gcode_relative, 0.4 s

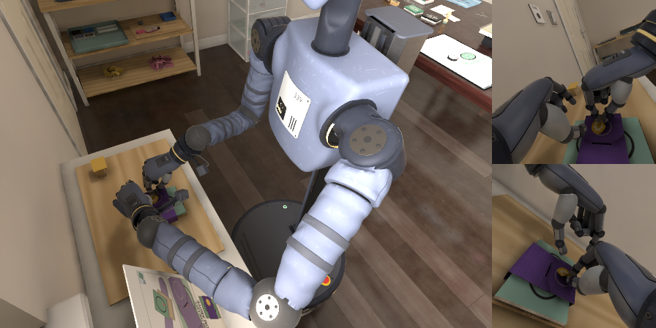R 484 -96 52, 31 2 -95, 95 8 31, 0, tips 15 42 124, 16 53 125, 6 45 63, -10 42 56, -22 42 51. L 521 -71 88, -6 -56 -83, -46 75 -48, 25, tips 16 -19 124, 15 -74 125, 6 -43 75, -10 -40 67, -21 -39 60. Base. Camera 444 496 821, -26 -60 -76, -93 36 3

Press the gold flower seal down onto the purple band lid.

T1 G91 G1 X-1.0 Y0.7 Z-0.1 A0.0 B0.0 C-0.8 S0.0
T2 G91 G1 X-11.0 Y-22.6 Z-18.1 A0.0 B0.0 C0.0 S25.0
